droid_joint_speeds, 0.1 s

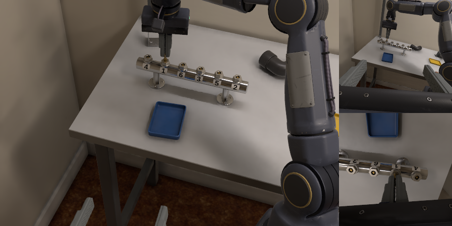R joints 40 27 23 65 -30 84 60, 472 -495 121, 0 0 -100, 98 21 0, 2. L joints 2 2 1 119 65 71 70, 360 46 255, 9 -98 -18, -98 -12 13, 110. Torso joints 429. Camera 185 394 894, 20 -65 -73, -95 -31 2

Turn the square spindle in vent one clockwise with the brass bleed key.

[-0.27, -0.02, -0.42, -0.02, 0.17, -0.02, 1.94, 1.00, 0.00, 0.00, 0.00, 0.00, 0.00, 0.00, 0.00, 0.00, 0.000]
